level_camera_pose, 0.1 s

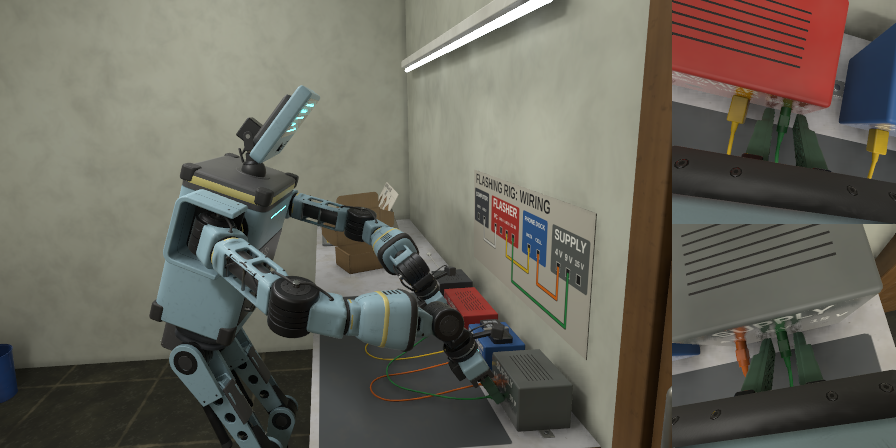R 309 603 914, 55 84 1, 1 1 -100, 23. L 298 601 1249, 53 85 3, 5 0 -100, 23. Base. Camera 647, -1 23 97, 100 6 0
R577651479555584501501501400023 L574650562553585503505500400023 B500500500

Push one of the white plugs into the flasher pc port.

R574644478 L571644562553584503505500400023
